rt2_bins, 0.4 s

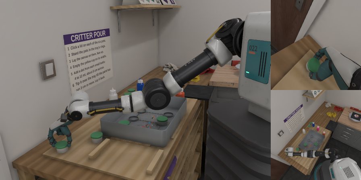R 643 -437 46, 0 0 -100, 88 -47 0, 52, tips 15 13 125, 24 79 126, 7 79 126, -10 40 66, -21 39 60. Base. Camera 545 498 568, -24 -92 -32, -96 27 -4

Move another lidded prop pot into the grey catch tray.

0 127 127 134 128 128 128 159 128 135 127 128 126 128 128 126 127 128 128 125 128 128 126 128 128 128
